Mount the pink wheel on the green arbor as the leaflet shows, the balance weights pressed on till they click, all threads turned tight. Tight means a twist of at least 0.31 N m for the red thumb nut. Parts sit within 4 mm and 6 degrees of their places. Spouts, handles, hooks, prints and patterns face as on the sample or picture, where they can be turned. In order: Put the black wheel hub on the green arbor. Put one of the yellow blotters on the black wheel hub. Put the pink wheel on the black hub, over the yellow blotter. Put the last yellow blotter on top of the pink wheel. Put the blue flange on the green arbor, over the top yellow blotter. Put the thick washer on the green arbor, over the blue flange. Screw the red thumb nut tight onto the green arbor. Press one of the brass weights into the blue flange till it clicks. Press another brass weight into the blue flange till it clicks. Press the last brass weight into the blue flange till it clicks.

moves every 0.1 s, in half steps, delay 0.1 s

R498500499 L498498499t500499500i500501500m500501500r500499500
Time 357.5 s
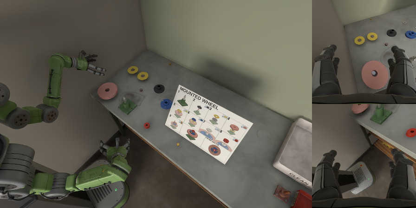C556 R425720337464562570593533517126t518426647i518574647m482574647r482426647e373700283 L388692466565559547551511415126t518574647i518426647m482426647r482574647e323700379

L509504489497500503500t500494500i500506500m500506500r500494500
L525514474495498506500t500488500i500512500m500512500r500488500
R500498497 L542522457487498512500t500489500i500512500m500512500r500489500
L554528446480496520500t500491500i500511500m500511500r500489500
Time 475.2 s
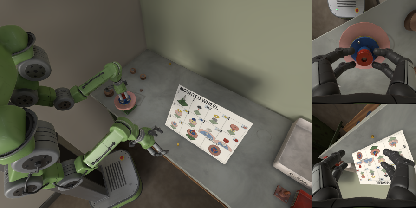C556 R488702330555583509477505597090t519447646i518553646m482553647r482447647e393682290 L427725421500600500450500587038t518527630i518473630m482473630r482527631e360675385

L500498500500388500500
L498500499500388500500
L498500499500388500500
L498498499500390500500e498494499
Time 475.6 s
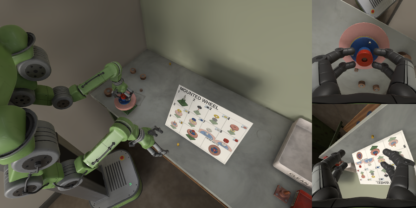C556 R488702330555583509477505597090t519447646i518553646m482553647r482447647e393682290 L427725421500600500402500521038t518527630i518473630m482473630r482527631e360671384

L498498499500390500500e498500499
L498500499500388500500e498502499
L498500499500388500500e498502499
L498500499500388500500e498502499
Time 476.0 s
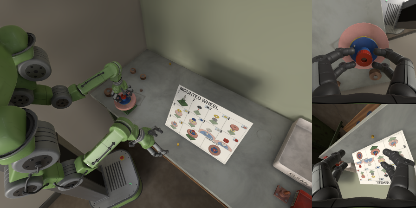C556 R488702330555583509477505597090t519447646i518553646m482553647r482447647e393682290 L427725421500600500418500443038t518527630i518473630m482473630r482527631e360670384

L498498499500388500500e500500500
L498498499500388500500e500498500
L498500499500388500500e500502500
L498500499502390501500e500500500
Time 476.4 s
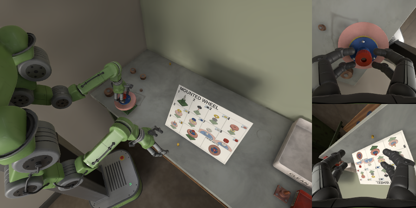C556 R488702330555583509477505597090t519447646i518553646m482553647r482447647e393682290 L427725421500600499487499401038t518527630i518473630m482473630r482527631e360670384

L500498500502390501500e500502500
L500498500500388500500
L498500499500396500500e498490499
L498500499500434500500
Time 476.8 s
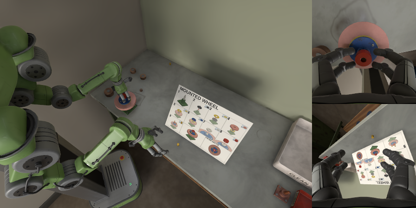C556 R488702330555583509477505597090t519447646i518553646m482553647r482447647e393683290 L427725421500600500564500423038t518527630i518473630m482473630r482527631e360670384

hold
L498498499500496500500
hold
hold
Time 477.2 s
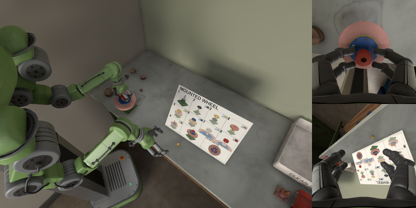C556 R488702330555583509477505597090t519447646i518553646m482553647r482447647e393683290 L427725421500600500583500445038t518527630i518473630m482473630r482527631e360669384

Lt500497500i500502500m500502500r500497500
L498500499501502498500t500492500i500508500m500508500r500492500
L498500499501504498500t500489500i500512500m500511500r500488500
L498500499500514500500t500491500i500512500m500511500r500489500
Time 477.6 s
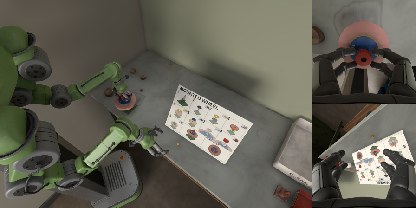C556 R488702330555583509477505597090t519447646i518553646m482553647r482447647e393683290 L427725421500600500583500444028t518522630i518477630m482477630r482522631e360669384

L500498500500550500500t500493500i500505500m500505500r500495500
L500500500500588500500t500506500i500499500r500496500
L498500499500608500500t500503498i500505497m500504497r500496497
L500500500500612500500t500500497i500510495m500509495r500491495
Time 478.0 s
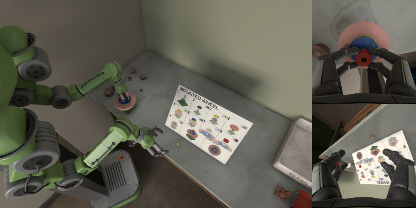C556 R488702330555583509477505597090t519447646i518553646m482553647r482447647e393683290 L427725421500600500550500414021t518519631i518482631m482483631r482515631e360670384

L500500500500612500500t500494496i500514493m500512494r500488493
L501498498500612500500
L501498498500612500500
L502498496500612500500
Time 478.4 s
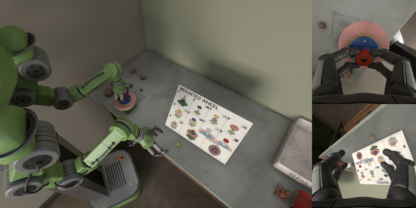C556 R488702330555583509477505597090t519447646i518553646m482553647r482447647e393683290 L427725421500600500470500405019t518518628i518483631m482485630r482515630e360673384

L502498496500612500500
L502498496500612500500r500488493
L500498496500612500500
L500498496500612500500
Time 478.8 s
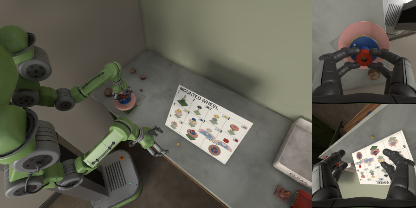C556 R488702330555583509477505597090t519447646i518553646m482553647r482447647e393683290 L427726422500600500409500457019t518518629i518483631m482485630r482515630e361677385

L500498496500614500500
L500498496500612500500t500496498
L499498497500612500500
L497498497500612500500
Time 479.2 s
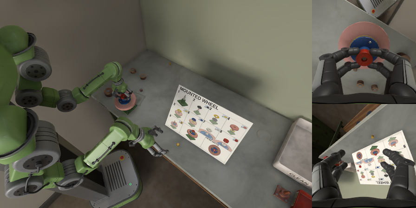C556 R488702330555583509477505597090t519447646i518553646m482553647r482447647e393683290 L427726421500600500408500538018t518518629i518484631m482485630r482516631e361680385

L497498497500612500500
L497498497500612500500
L497498497500612500500
L498498499500612500500
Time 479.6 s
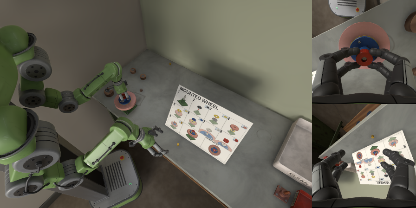C556 R489702330555583509477505597090t519447646i518553646m482553647r482447647e393683290 L427726421500600500466500594018t518518629i518484631m482485630r482516631e362683385

L498498499500612500500e502506501
L498498499500604500500
L498498499500566500500
L498498499500526500500
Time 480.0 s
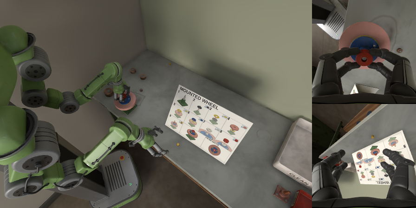C556 R488702330555583509477504597090t519447646i518553646m482553647r482447647e393682290 L427726421500600500541500591018t518518629i518484631m482485630r482516631e362685386

Lt500497499i500510494m500508495r500489494
Lt500498499i500509495m500507496r500490495
L498498499501504498500t500497499i500511494m500509495r500488494
L498498499500532500500t500499499i500508495m500506496r500491495e498496499
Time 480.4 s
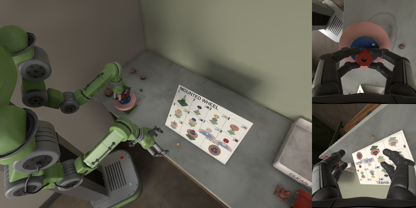C556 R488702330555583509477505597090t519447646i518553646m482553647r482447647e393682290 L427726421500600500546500589019t518518629i518484631m482485630r482516631e362685386

L498498499500562500500t500498499i500509495m500507496r500490495
Re498500499 L500498500500578500500i500508495m500506496r500491495e500494500
L500498500500576500500
L500498500500548500500i500509495m500507496r500490495
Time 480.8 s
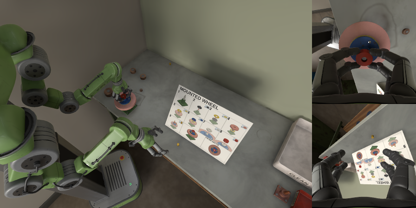C556 R488702330555583509477504597090t519447646i518553646m482553647r482447647e393682290 L427726421500600500580500560019t518518629i518484631m482485630r482516631e362685386

Li500511494m500508495r500489494
L500498500500504500500t500497499i500512494m500509495r500488494
Lt500496498i500513493m500510494r500488493
L500498500500506500500
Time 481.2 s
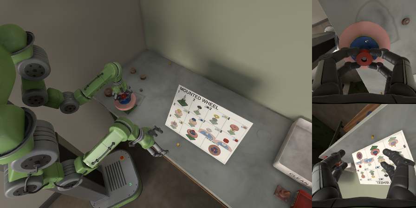C556 R488702330555583509477505597090t519447646i518553646m482553647r482447647e393682290 L427726421500600500588500548019t518518629i518483631m482485630r482515630e362685386

L500498500500534500500
L500498500500564500500
L500498500498578499500
L500498500498576499500
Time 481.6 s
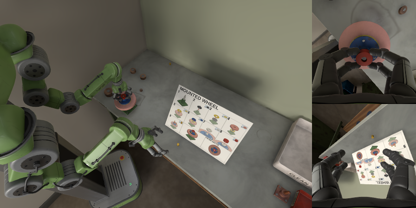C556 R488702330555583509477505597090t519447646i518553646m482553647r482447647e393682290 L427726421500600500598500520019t519518629i518483631m482486630r482516630e362686386

L500498500500550500500
L500498500500522500500
hold
hold
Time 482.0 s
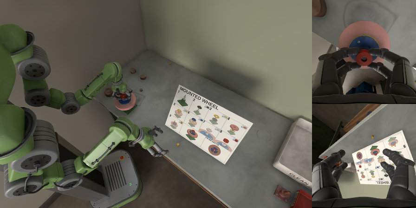C556 R488702330555583509477505597090t519447646i518553646m482553647r482447647e393682290 L427726421500600500600500492019t519518629i518483631m482486630r482516630e363687386

Lt500498499i500511495m500506497r500490495
L500498500500502500500t500499500i500504499m500502499r500496499
L502498501500498500500t500501500i500499500m500499500r500501500
L502498501500488500500t500502500m500498500
L500498500500458500500t500503500i500498500m500498500r500503500
L497500501500424500500t500503500i500498500m500498500r500503500
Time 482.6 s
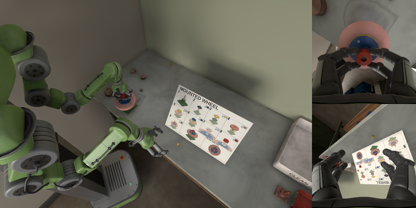C556 R488702330555583509477504597090t519447646i518553646m482553647r482447647e393682290 L427725421500600500600500497021t519519629i518481631m482485630r482516631e363687386

L498500499500408500500t500505500i500494499m500493499r500507500
L498500499500406500500t500507501i500492499m500488499r500509500
L498498499500406500500t500505501m500489500
L498498499500406500500i500497500m500495501
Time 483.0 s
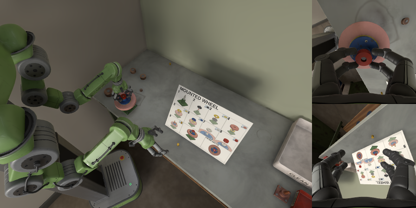C556 R488702330555583509477505597090t519447646i518553646m482553647r482447647e393682290 L427726421500600500583500555032t519524629i518476631m482478630r482523631e362684386

L498500499500406500500t500501501
L498500499500406500500
L498500499500406500500
L498500499500406500500
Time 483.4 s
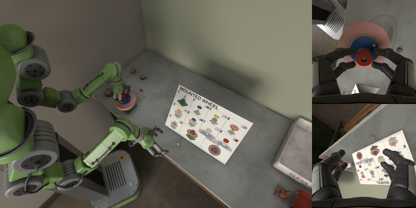C556 R488702330555583509477505597090t519447646i518553646m482553647r482447647e393682290 L427726421500600500528500596038t519527631i518473631m482473630r482527631e361680385

L498498499500406500500
L500498500500412500500
L500500500500446500500
L498500499500480500500
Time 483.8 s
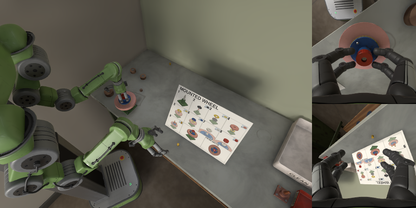C556 R488702330555583509477505597090t519447646i518553646m482553647r482447647e393682290 L427726421500600500461500592038t519527631i518473631m482473631r482527631e361677385

hold
hold
Lt500496500i500503500m500503500r500497500
L498498499500502500500t500491500i500508500m500508500r500491500
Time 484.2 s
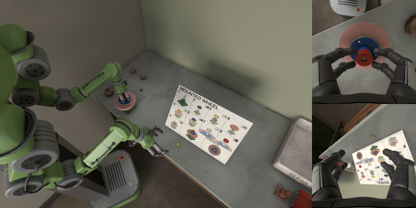C556 R488702330555583509477505597090t519447646i518553646m482553647r482447647e393682290 L427726421500600500453500588038t519527631i518473631m482473631r482527631e361676385

L498498499500504500500t500488500i500512500m500512500r500488500
L498498499500510500500i500511500m500511500r500489500
L501500498500536500500t500494500i500505500m500505500r500495500
L501500498501562498500t500505499i500502499m500502499r500497498
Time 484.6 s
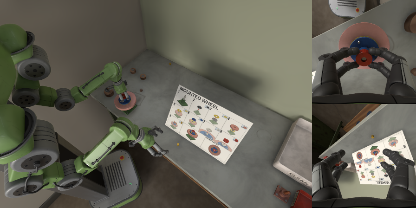C556 R488702330555583509477505597090t519447646i518553646m482553647r482447647e393682290 L427725421500600500459500591017t519516631i518483631m482482631r482518632e361676385

L501500498501574498500t499503498i500506496m500507496r500492495
L503500499500572500500t499500497i500510494m500511493r500487492
L500500500500546500500t500496497i500510494m500511494r500487493
L498498499500518500500m500508495
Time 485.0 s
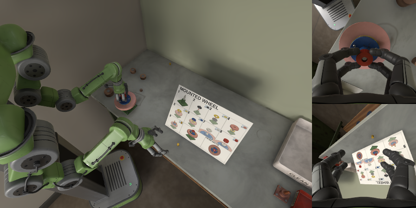C556 R488702330555583509477505597090t519447646i518553646m482553647r482447647e393682290 L427726421500600500507500600019t518518629i518484630m482486629r482517630e361679385

Li500512494
hold
hold
hold
L497498501500536500500t499493496i500518489m500513491r500482489
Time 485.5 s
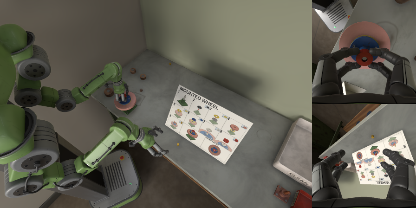C556 R488702330555583509477505597090t519447646i518553646m482553647r482447647e393682290 L427726421500600500510500599019t519518629i518483630m482487629r482517631e361679385

L497498501500564500500t499491495i500521487m500516489r500478487
L497498501500550500500r500478486
Lt500490494i500521486
L498498499500510500500
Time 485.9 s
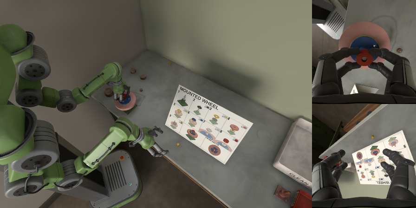C556 R488702330555583509477504597090t519447646i518553646m482553647r482447647e393682290 L427726421500600500536500593019t519518629i518483630m482487629r482517631e361680385

hold
Lt500493496i500517490m500513492r500483490
L497498501t500498499i500506498m500505498r500494498
Lt500501500i500500501m500499500r500500501
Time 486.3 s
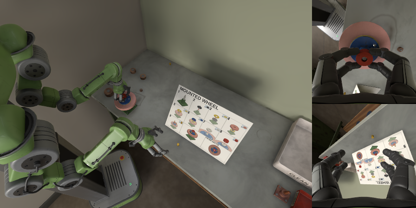C556 R488702330555583509477505597090t519447646i518553646m482553647r482447647e393682290 L427726421500600500538500592018t519518629i518483630m482487629r482517631e361680385

Lt500502500i500499500m500498500r500501500
Lt500503500i500498500m500497500r500502500
Lt500503500i500497500m500497500r500503500
Lt500506500i500494500m500491500r500506500
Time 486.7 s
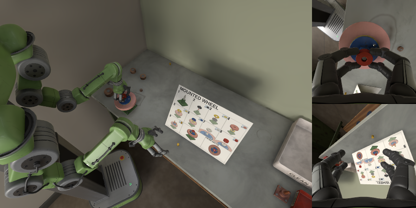C556 R488702330555583509477504597090t519447646i518553646m482553647r482447647e393682290 L427726421500600500540500592021t519519629i518482631m482486630r482518631e361680385

Lt499508501i500491500m500485501r500509500
Lm500486501
Lm500493501
Lm500499500
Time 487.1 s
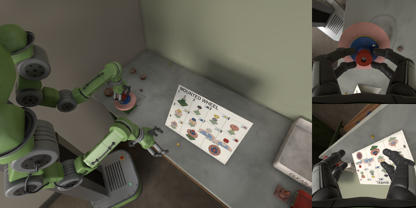C556 R488702330555583509477505597090t519447646i518553646m482553647r482447647e393682290 L427726421500600500540500592037t519527630i518474631m482473630r482526631e361680385

hold
hold
hold
L505482498499498497500t500502501i500498500m500498500r500502500
L515466496499492497500t500505502i500495501m500495501r500505501
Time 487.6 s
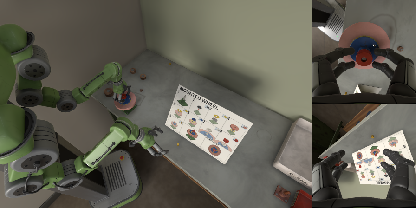C556 R488702330555583509477505597090t519447646i518553646m482553647r482447647e393682290 L427725421500600500540500592040t518528630i518472631m482472631r482528631e361680385

L531470489497480497500
L544480484495470496500m500497501
L548488486495466496500
L544494489495464496500
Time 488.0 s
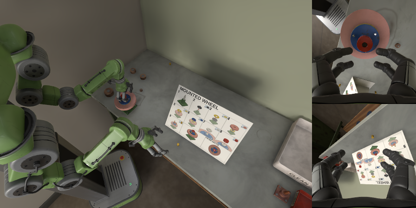C556 R488702330555583509477505597090t519447646i518553646m482553647r482447647e393682290 L435720419503600498524501597050t518533632i518468632m482467632r482533632e365677387

L538498488493462497500
L533500488492462494500
L533500490493464495500
L533500490493464497500
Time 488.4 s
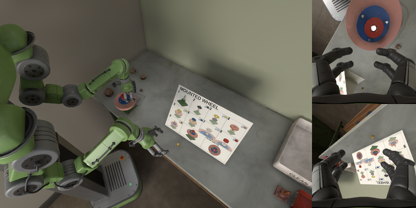C556 R488702330555583509477505597090t519447646i518553646m482553647r482447647e393682290 L443720417506600494497506600050t518533632i518467632m482467632r482533632e370675389

L535502489493464497500
L540502489493464497500
L542502488493466497500
L541502487493472497500
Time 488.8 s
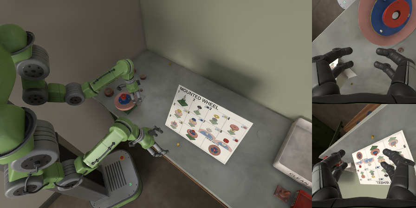C556 R488702330555583509477505597090t519447646i518553646m482553647r482447647e393682290 L452720414510599491470511595050t518533632i518467632m482467632r482533632e375674391

L531502489494480498500
L518502493499488497500
L508500497
hold
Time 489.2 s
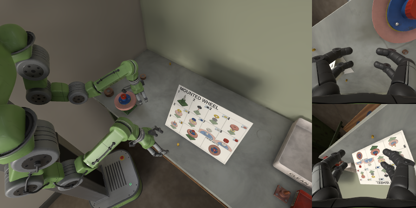C556 R489702330555583509477505597090t519447646i518553646m482553647r482447647e393682290 L458721412512599490458514590050t518533632i518467632m482467632r482533632e379673392

L498498499498500499500
hold
hold
hold
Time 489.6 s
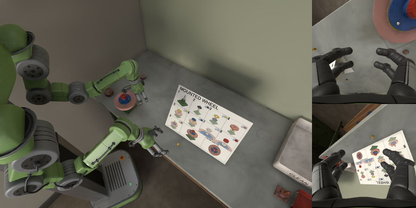C556 R488702330555583509477505597090t519447646i518553646m482553647r482447647e393682290 L458721412512599489458515590050t518533632i518467632m482467632r482533632e380673392

B507501500
B519503500
B532506501
B541508501
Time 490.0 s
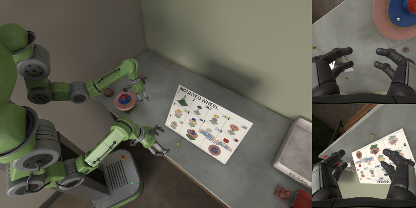C556 R491701331556583509477504597090t519447646i518553646m482553647r482447647e396682292 L461720414513599490458515590050t518533632i518467632m482467632r482533632e382673394

B547509501
B550509501
B547508501
B539507501
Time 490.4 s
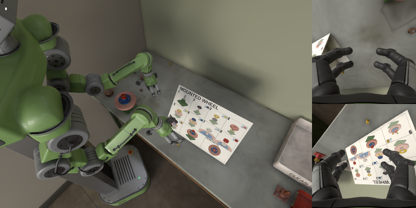C556 R511702345555583509477505597090t519447646i518553646m482553647r482447647e412682303 L480721428512599489458515589050t518533632i518467632m482467632r482533632e399673405

B529505501
B517503501
hold
hold
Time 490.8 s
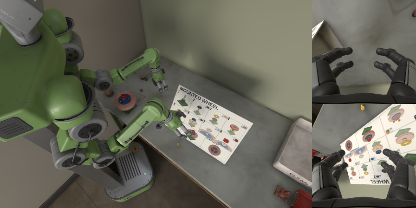C556 R520702351555583509477505597090t519447646i518553646m482553647r482447647e423682310 L489721434512599489458515589050t518533632i518467632m482467632r482533632e409673412

hold
hold
hold
hold
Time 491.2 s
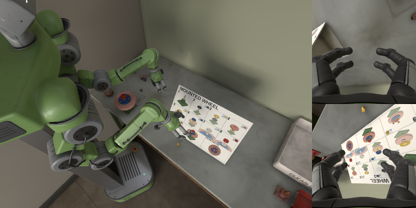C556 R518701350555583509477504597090t519447646i518553646m482553647r482447647e423682310 L487721433513599489458515589050t518533632i518467632m482467632r482533632e409673412

hold
hold
hold
hold
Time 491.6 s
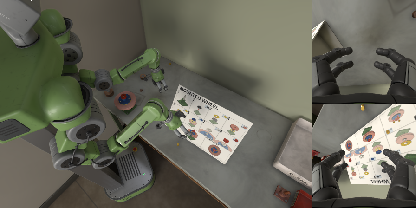C556 R519702351555583509477505597090t519447646i518553646m482553647r482447647e423682311 L488721433512599489458515589050t518533632i518467632m482467632r482533632e410673413

R498502499 L498502499
R500514500e502514501 L500514500e502514501
R500530500e502530501 L500530500e502530501
R500544500e498542499 L500544500e500542500
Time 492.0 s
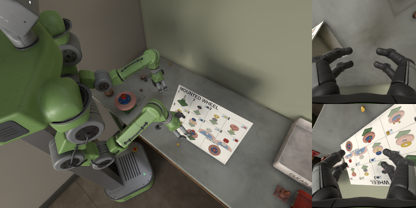C556 R519704351555583509477505597090t519447646i518553646m482553647r482447647e423683311 L488723433512599489458515589050t518533632i518467632m482467632r482533632e410674413

R498552499e496546498 L498552499e498546499
R496550498e498546499 L496548498e498546499
R496542498e500544500 L496544498e500546500
R498540499e502544501 L498542499e502544501
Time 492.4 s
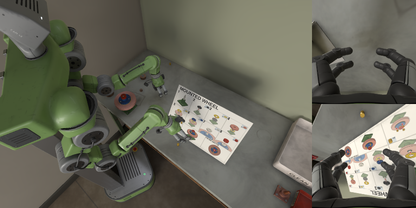C556 R519715351555583509477505597090t519447646i518553646m482553647r482447647e423693310 L488734433512599489458515589050t518533632i518467632m482467632r482533632e409684413

R498542499e502544501 L498542499e502544501
R498542499e502544501 L498540499e500544500
R498532499e504542502 L500532500e502540501
R498516499e504528502 L498518499e502526501
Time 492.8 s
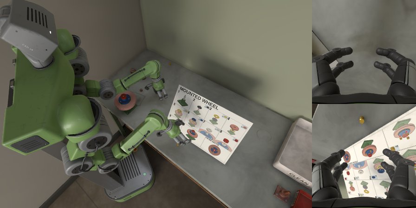C556 R519724351555583509477505597090t519447646i518553646m482553647r482447647e423702310 L488743433512599489458515589050t518533632i518467632m482467632r482533632e409693413

hold
hold
hold
hold
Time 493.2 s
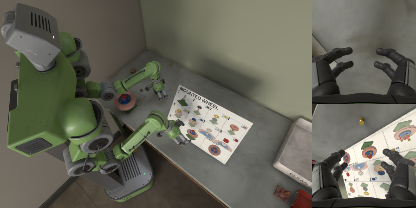C556 R519725351555583509477504597090t519447646i518553646m482553647r482447647e423705311 L488744433512599489458515589050t518533632i518467632m482467632r482533632e409697413

L500500500500494500500
L500500500496464505500
R498500499 L498498499490430507500
L496498498490414509500
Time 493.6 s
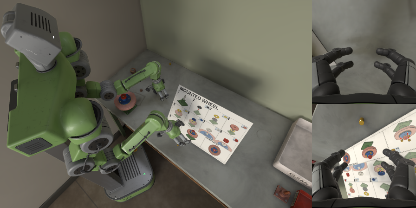C556 R519725351555583509477505597090t519447646i518553646m482553647r482447647e423705311 L488744433512599489442516580050t518533632i518467632m482467632r482533632e410696413

L496498498489412510500
L498500499489412510500
L504498500490416509500
L522494501492442503500
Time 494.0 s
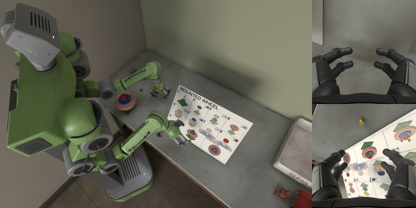C556 R519725351555583509477505597090t519447646i518553646m482553647r482447647e423706311 L488744433512599489405514527050t518533632i518467632m482467632r482533632e409692412

L544490500494470499500
L570484500493480497500
L588478499491478496500
L596476496487472494500
